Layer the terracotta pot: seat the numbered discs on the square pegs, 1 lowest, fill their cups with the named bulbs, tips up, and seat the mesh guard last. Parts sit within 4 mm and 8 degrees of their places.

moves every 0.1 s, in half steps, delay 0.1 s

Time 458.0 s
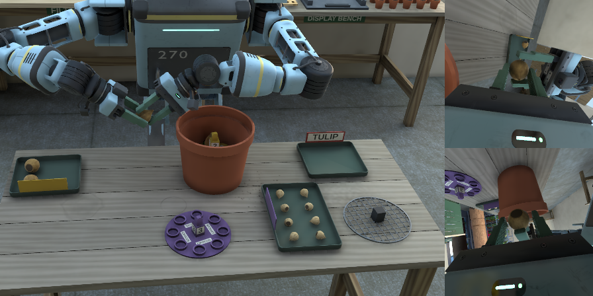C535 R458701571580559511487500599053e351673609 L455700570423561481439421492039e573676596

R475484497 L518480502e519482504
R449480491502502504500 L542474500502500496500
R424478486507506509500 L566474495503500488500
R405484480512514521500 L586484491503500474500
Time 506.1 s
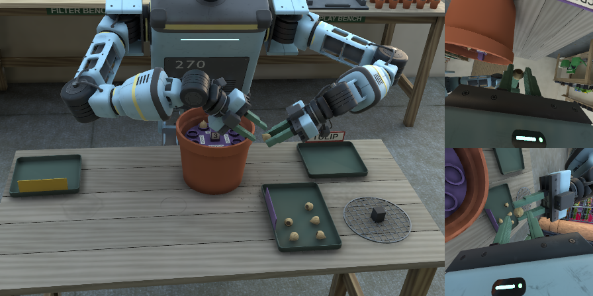C535 R535694550579561508560421508033e420682561 L539701550418556490512500401023e631674617

R521518504498500496500
R520516502
R514510501
R506506501
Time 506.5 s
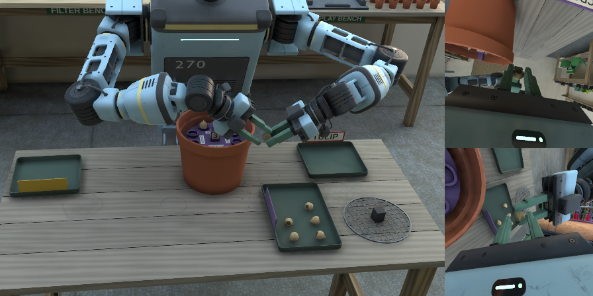C535 R539697550580559508559420509033e422684561 L539701550418556490512500401023e631674617

R502502500
R500500500500500500486
R500500500
hold
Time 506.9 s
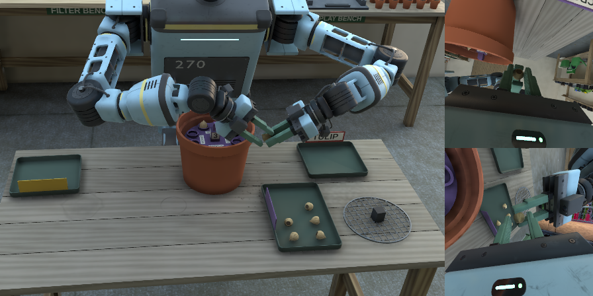C535 R540698550580559508559419509022e423685561 L538701550418556490512500401023e631674617

hold
L500500500500500500512
hold
hold
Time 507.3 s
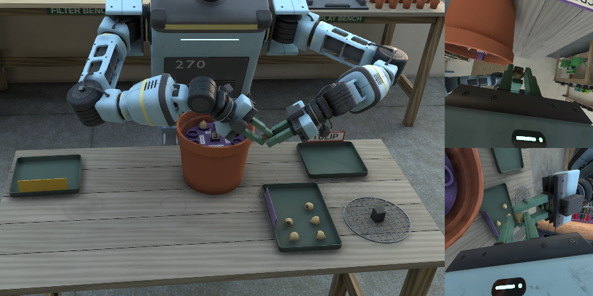C535 R540698550580559508559420509022e423685561 L539701550418556490512500401035e631674617

hold
L502498500
R494496499e494490499 L506494501
R490492499 L514490502
R486490501 L522486500
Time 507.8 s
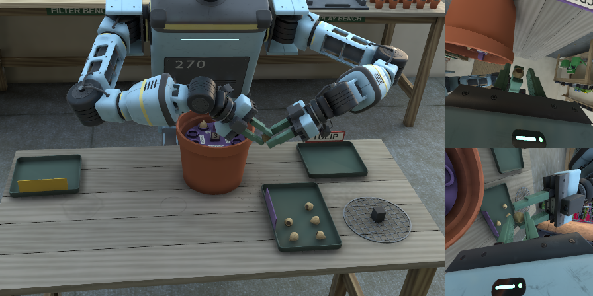C535 R539698550580559508559420509022e422683561 L539700550418556490512500401035e632673618

R485490506500500502500 L527486493504498498500
R484494518502502504500 L526490477511492491500
R482498534505504510500 L524498461522486484500
R475500551509510525500 L525504449535474472500
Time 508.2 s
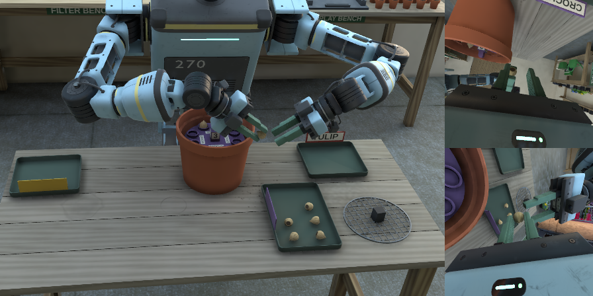C535 R536696553579561508561421507022e419682561 L545698547421560490516505401035e631671615

R470498561515518543500 L528510443544462461500
R469498568518526554500 L532532440546452457500
R467500570518532560500 L532560440543446455500
R467508570515538565500 L530590442539444452500e445476437
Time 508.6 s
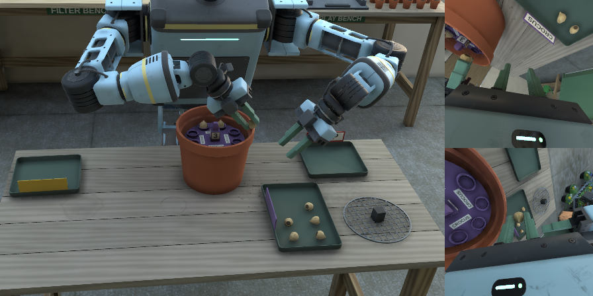C535 R529696567556583505583445488022e426667558 L551703534444583493549526417035e622663602

R467520570511538563500 L527610447533442452500e434488433
R469544566506538560500 L522620459527438451500
R472562557502534552500 L513620474521438452500
R482558540500524536500 L507602489514448460500
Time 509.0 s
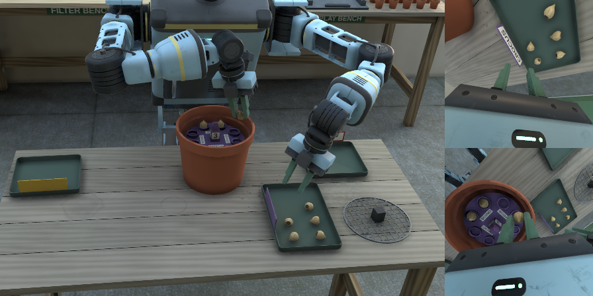C535 R523701579519598501591483463022e439658557 L556723525475597497583520448035e611662592

R490540523500514520500 L502576498507462469500
R495520511501506510500 L500544502502478482500
L498516500501490494500
L498504500500498498500
